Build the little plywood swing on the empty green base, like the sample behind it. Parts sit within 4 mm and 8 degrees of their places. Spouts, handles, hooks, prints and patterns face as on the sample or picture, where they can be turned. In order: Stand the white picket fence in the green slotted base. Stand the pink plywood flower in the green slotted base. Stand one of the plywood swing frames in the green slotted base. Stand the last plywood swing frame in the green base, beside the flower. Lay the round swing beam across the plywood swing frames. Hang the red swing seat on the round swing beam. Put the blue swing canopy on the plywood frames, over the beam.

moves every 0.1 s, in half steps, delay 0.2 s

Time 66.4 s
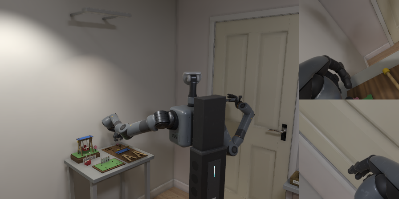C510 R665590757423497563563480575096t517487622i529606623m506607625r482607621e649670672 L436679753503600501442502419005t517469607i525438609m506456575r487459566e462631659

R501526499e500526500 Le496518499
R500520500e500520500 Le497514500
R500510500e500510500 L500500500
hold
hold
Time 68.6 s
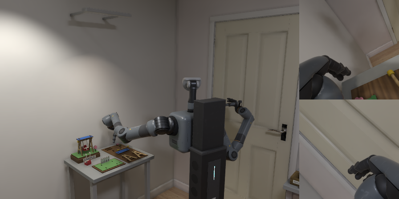C510 R665597757423497563563480575096t517487622i529606623m506607625r482607621e649676672 L434675754500600500449500414085t517502624i528402626m506399625r487459566e460634657

Lt500488500i499509500m500512500
Lt500490500i499510500m500512500
Lt500494500i499511500m500512500
Li499510500m500512500
Lt500498500m500505500
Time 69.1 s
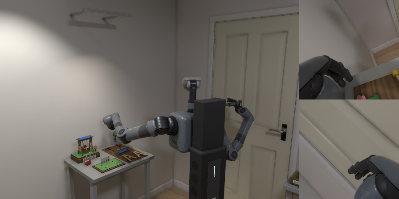C510 R665597757423497563563480575096t517487622i529606624m506607625r482607621e649676672 L434676754499600499453499412050t517484624i527417625m506418625r487459566e461635657

Li499506500m500505500
Lt500497500m500502500
Lt500496500
Lt500496499i500503499m500502499
L500512500t499498500i500500499m500501500
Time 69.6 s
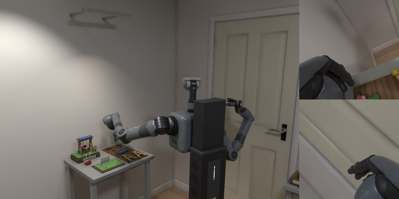C510 R665597757423497563563480575096t517487622i529606623m506607625r482607621e649676672 L434676754499600499453499412037t517481624i526428625m506428625r487459566e461635657

L500528500
L500540500i500499500m500499500
L500540500
L500534500
L500526500
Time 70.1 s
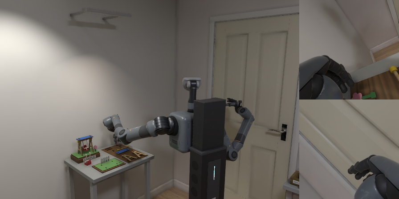C510 R665597757423497563563480575096t517487622i529606623m506607625r482607621e649676672 L433683754499600499453499412034t516479624i526428624m506428624r487459566e462637657

L500516500
hold
hold
hold
L500502500t500495499i500503500m500503500
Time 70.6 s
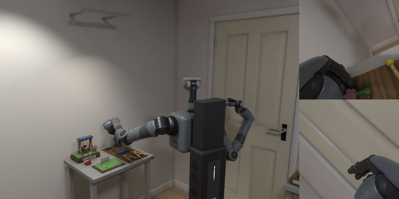C510 R665597757423497563563480575096t517487622i529606623m506607625r482607621e649676672 L433687754499600499453499412034t516479624i526429624m506428624r487459566e463638658

L500498500t500494499i500504500m500504500
Lt500494500m500504500
Li500504500m500504500
Lt500497500i500504500m500504500
Lt500496500m500504500
Lt500496500i500504500m500504500
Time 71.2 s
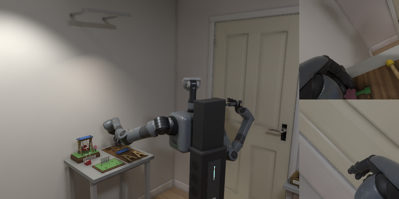C510 R665597757423497563563480575096t517487622i529606623m506607625r482607621e649676672 L433687754499600499453499412022t516473624i525434624m506434624r487459566e463638658

Lt500499500i500499500m500501500
Lt501496498i500501499m500501499r500500499
Lt501491497i500503499m500503498r500500497
Lt501490497i500505499m500504498
Lr500500497
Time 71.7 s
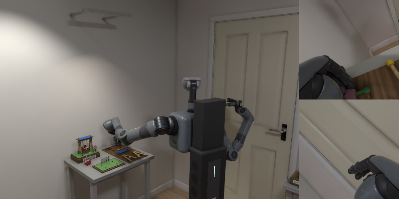C510 R665597757423497563563480575096t517487622i529606623m506607625r482607621e649676672 L433687754499600499453499412019t517471623i525435624m506435624r487459565e462638658

L501496499t501491498i500506499m500505499r500500497
L501480499t501488497i499507498m500506498
L500464492501500501500r500500497
L504462462510500507500t501486497i499508498m500507498r500500497
L509470428516500515500
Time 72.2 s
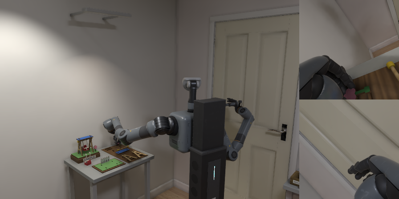C510 R665597757423497563563480575096t517487622i529606623m506607625r482607621e649676672 L434683754499600500453499412017t516470623i525436624m506436624r487459561e461638656

R499498496 L513480407520502520500r500499497
L516488398524502521500
L517494397523502522500e506510346
L517494397523502522500
L516496398523502522500
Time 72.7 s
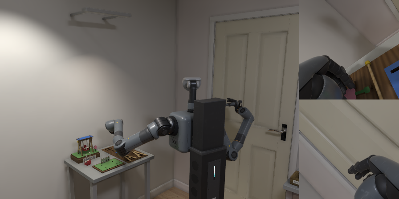C510 R664597757423497563562480575096t517487622i529606623m506607625r482607621e649676672 L437678730480596519452507413017t516470623i525436625m506436624r487458557e459645618

L516496395523502522500
R500500500 L516496398523502522500
L516496398523502522500e581500380
L513496398523502522500e597504390
L510498395523502522500
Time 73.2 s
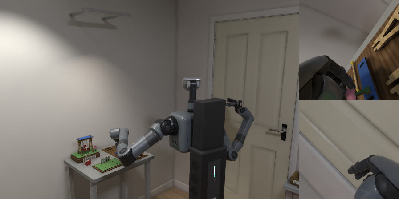C510 R665597757423497563563480575096t517487622i529606623m506607625r482607621e649676672 L441675704461583540447515416017t516470623i525436625m506436624r487458557e474643582

L510498395523502522500
L510500398521500524500
L509502402520500522500
L508508415519500518500
L504520442513500513500
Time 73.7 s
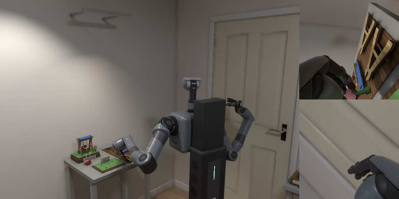C510 R665597757423497563563480575096t517487622i529606623m506607625r482607621e648676672 L445674679448565555442520421017t516470623i525436625m506436624r487458557e499641562

L500530469507500507500
L498524487
hold
hold
Lt503487496r500499499
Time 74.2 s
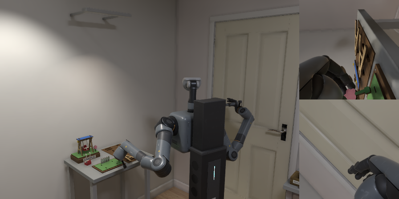C510 R665597757423497563563480575096t517487622i529606623m506607625r482607621e648676672 L445678669443556560440522423017t516470623i525436625m506436624r487458557e518645559

L500502500
L499506499500498497500
L499508499501496496500
L499508499
L499506501
L499504501
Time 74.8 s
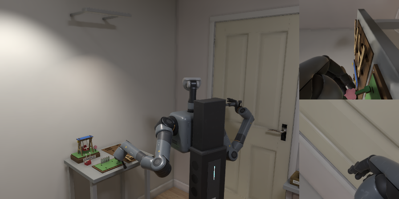C510 R665597757423497563563480575096t517487622i529606623m506607625r482607621e649676672 L445679668443557559442523422017t517470623i525436625m506436624r486457556e518645559

L499504501
L497504503
Lt500487496
hold
hold
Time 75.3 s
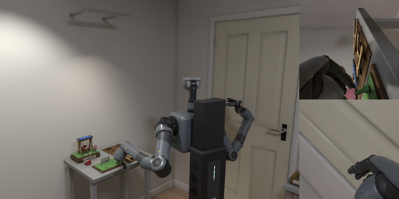C510 R665597757423497563563480575096t517487622i529606623m506607625r482607621e648676672 L445680669443557559442523422017t517470623i525436625m506436625r486457556e517646559

L500496500
L500494500
L500492497503502508500
L501490496504504516500
hold
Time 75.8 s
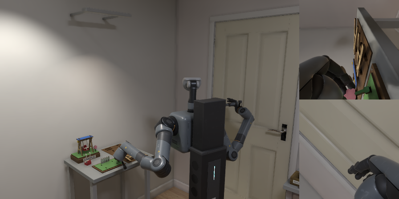C510 R665597757423497563563480575096t517487622i529606623m506607625r482607621e648676672 L445679669443556559442523422017t516469623i525436625m506436625r486457556e518646559

L501498499
hold
hold
L500502500501498496500
L503506500501496493500
L501508501
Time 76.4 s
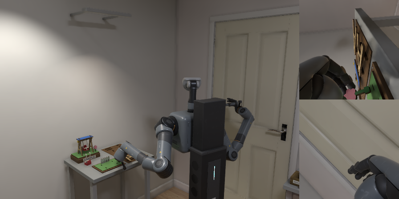C510 R665597757423497563563480575096t517487622i529606624m506607625r482607621e648676672 L445678668440552561439521423017t516469623i525436625m506436625r486457556e520647560

L499506501
L499506501501500499500
L499504501
L497502503
hold
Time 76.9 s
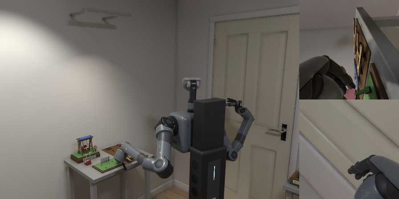C510 R665597757423497563563480575096t517487622i529606623m506607625r482607621e648676672 L445680669441553561442524422017t516469623i525436625m506436625r486457556e520647560

hold
L499500501
hold
hold
L501500499509500508500
L503502497516500515500
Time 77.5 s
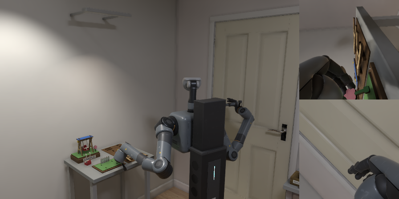C510 R665597757423497563563480575096t517487622i529606624m506607625r482607621e648676672 L445680669441553561442524422017t516469623i525436625m506436625r486457556e520648560

L506502494520500520500
L508502491523502522500
L508502491524502524500t503487496m500507496
L507504490524500524500e549538545
L508506491524500524500e543534545
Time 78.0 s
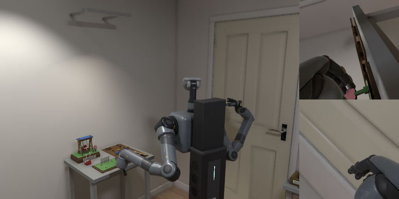C510 R665597757423497563563480575096t517487622i529606623m506607625r482607621e649676672 L446680668435532568437527427017t516469623i525436625m506436625r486457556e531656567

L508506491523500522500e534530545
L507506493520500520500
L506508494517500517500
L504508496513500513500
L501508496507500507500
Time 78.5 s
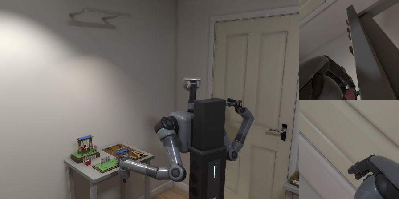C510 R665597757423497563563480575096t517487622i529606623m506607625r482607621e649676672 L448680666431501572431528433017t516470623i525436625m506436624r486457556e543666581

L500510497503500503500
L501510499
L500510500
L497510500e500506508
L496510499e500506511
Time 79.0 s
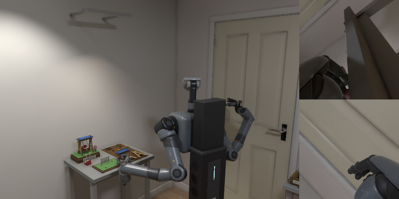C510 R665597757423497563563480575096t517487622i529606623m506607625r482607621e649676672 L449681665431495572430528434017t516469623i525436625m506436624r486457556e544668584

L497512497e500504508
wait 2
Lt504486496i499509497m500509497
Lt504485496i499510497m500510497
L497514497
L496520496m500510496e500506508
hold
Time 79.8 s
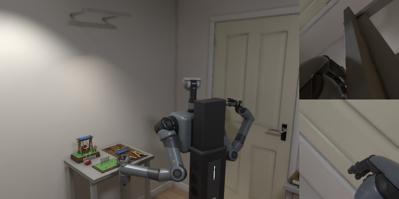C510 R665597757423497563563480575096t517487622i529606624m506607625r482607621e648676672 L449682665431494572430528435016t516469623i525436624m506435624r486457556e544669586

L496518496497500497500t503483494i499509497m500510496
hold
hold
L497508497t503493498i500505499m500506498
L500498500t501501501i500501500m500501500
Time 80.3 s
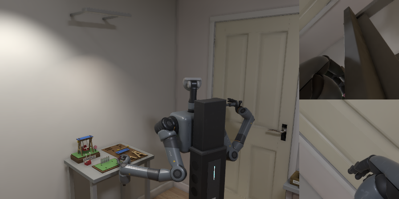C510 R665597757423497563563480575096t517487622i529606624m506607625r482607621e649676672 L449682665431494572429529435016t514467622i525435625m506433625r486457556e544670587

L500498500t500502501i500499500m500499500
Lt500502500
Lt500502500i500498500m500498500
L501498499t500503500i500498500m500498500
L508492491497500497500t501510500i501491500m500492499r500501504
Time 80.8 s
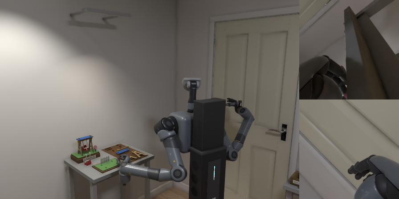C510 R665597757423497563563480575096t517487622i529606623m506607625r482607621e649676672 L449682665431495572430529435021t514470623i525433625m506432625r486457556e545669586

L514486483494500494500t502509500i501493500r500501505
L511480486487500490500m500496500r500501505
L506474494481500485500i500499500r500501506
L500472500479500479500m500501500r500501505
L497472503479500479500r500501504e475462445
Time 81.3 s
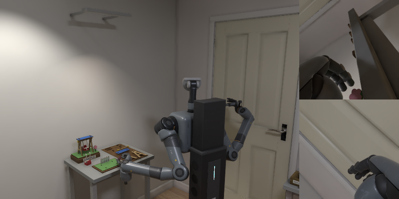C510 R665597757423497563563480575096t517487622i529606623m506607625r482607621e649676672 L451678663431505572432528433038t516480623i526426625m506425625r487458561e548664580

L496472504479500479500r500501502e461452434
L496474504479500479500e456450437
L496474504479500479500r500500501e453452445
L497476503480500480500e454454455
L500486503489500489500
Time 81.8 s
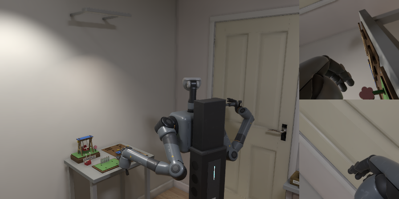C510 R665597757423497563563480575096t517487622i529606624m506607625r482607621e648676672 L450672663434531569437527427038t516480623i526426625m506426624r487460566e540655567

hold
L500500500
hold
hold
R500494500 L500496500
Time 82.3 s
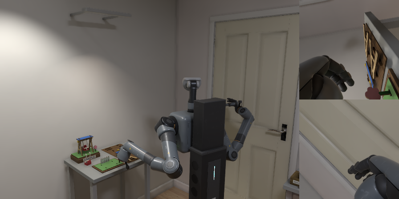C510 R665597757423497563563480575096t517487622i529606623m506607625r482607621e648676672 L450670664437543565439526425038t516480623i526426625m506426624r487460567e534648561

R500486500e500486500 L500486500e499484499
R500476500e497474500 L500474500499500499500e499470499
R500466500e496464499 L500466500e500462500
R500458500e501460499 L500460500e500460500
R500450500e507454501 L500450500e499456499
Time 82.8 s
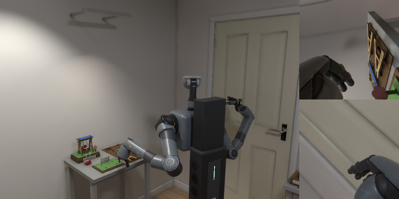C510 R665592757423497563563480575096t517487622i529606624m506607625r482607621e649671672 L450664664438543565439526425038t516480623i526426625m506426624r487460567e533643561

R500450500e507456501 L500450500e499456499
R500452500e506456500 L500452500e500456500
R500456500e503458500 L500456500e500458500
R500462500e497460500 L500460500e500460500
R500462500e497460500 L500462500e500460500
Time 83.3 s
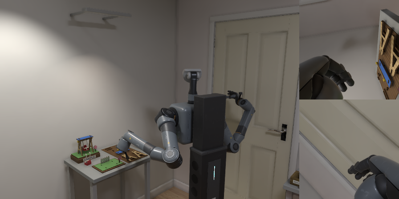C510 R665578757423497563563480575096t517487622i529606623m506607625r482607621e651658672 L450651664438543565439526425038t516480623i526426625m506426624r487460567e533631561

R500458500e500458500 L500458500e500460500
R500460500e500460500 L500460500e501460501
R500460500e500460500 L500460500e500460500
R500460500e497460500 L499460499e500460500
R500460500e497458500 L500460500e500458500
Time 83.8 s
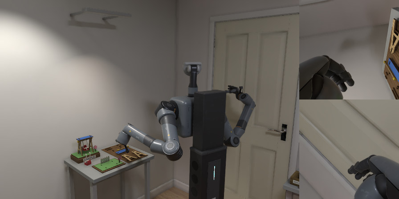C510 R665569757423497563563480575096t517487622i529606623m506607625r482607621e650649672 L450641664438543565439526425038t516480623i526426625m506426624r487460567e533622561

R500458500e499458499 L499460501e500458500
R500458500e500458500 L500458500e500458500
R500460500e499460501 L500460500e503458500
R500458500e500458500 L500458500e501458499
R500458500e500458500 L500458500e500458500
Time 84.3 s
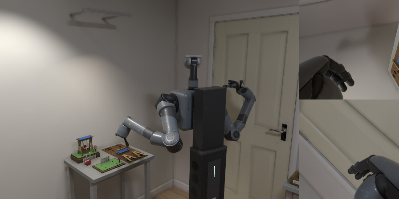C510 R665556757423497563562480575096t517487622i529606623m506607625r482607621e650636672 L450629664438543565439526425038t516480623i526426625m506426624r487460567e533609561

R500458500e500458500 L500458500e500458500
R500458500e500460500 L500458500e501458501
R500460500e499460499 L500460500e501458501
R500466500e493462499 L500466500e501460501
R500474500e487468499 L500474500e501466501
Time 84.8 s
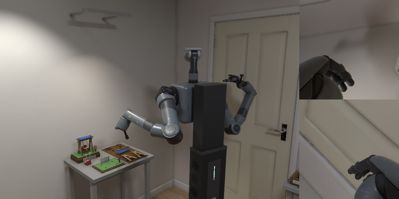C510 R665544757423497563563480575096t517487622i529606624m506607625r482607621e650624672 L450617664438543565439526425038t516480623i526426625m506426624r487460567e533597561

R499486501e490482499 L500484500e501480501
Le500494500
R500498500
hold
hold
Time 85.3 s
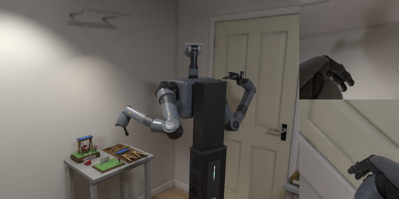C510 R665541757423497563563480575096t517487622i529606623m506607625r482607621e648620672 L450614664438543565439526425038t516480623i526426625m506426624r487460567e533592561

hold
L499504507494500494500t500504500i500496500m500496500e467470479
L500512517484502487500e430436460
L503530523477506483500i500497500e408430466
L503548528473506479500e401444484
L503556531471506478500e397456500
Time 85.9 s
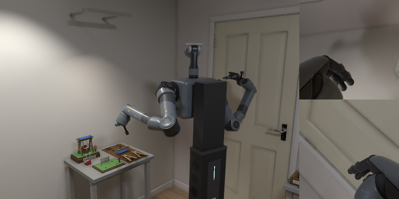C510 R665541757423497563563480575096t517487622i529606624m506607625r482607621e648620672 L450616666441552562440523424044t516483623i526422625m506422625r487460567e521582555

L505556532471506478500e395460512
L505556532471506478500e397468525
L503556534471506478500e400476536
L503556531471506478500e407484546
L503556531471506478500
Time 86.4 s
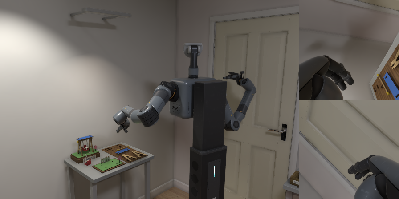C510 R665541757423497563562480575096t517487622i529606623m506607625r482607621e649620672 L452633674459577548439516422045t516484623i526422625m506422624r487460567e492573559

L502558533471506478500
L502558533471506478500
L502558533471506478500
L502556533471506478500
L503558534473506476500
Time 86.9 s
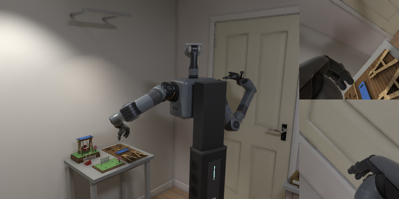C510 R665541757423497563563480575096t517487622i529606623m506607625r482607621e649620672 L453649682479594526437507423045t516484623i526422625m506422624r487460567e471574576

L503560534473506476500
L505562535471506478500
L503564534473506479500
L503560525481506485500
L504554516489504492500
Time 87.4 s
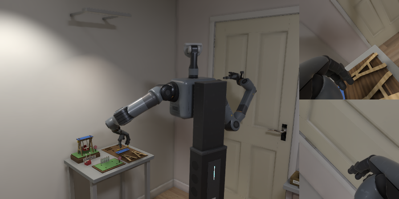C510 R665541757423497563562480575096t517487622i529606623m506607625r482607621e649620672 L454665689500600503434502425045t516484623i526422625m506422624r487460567e464585594

L503532506494502497500
L500510503499500499500
hold
hold
L500524500
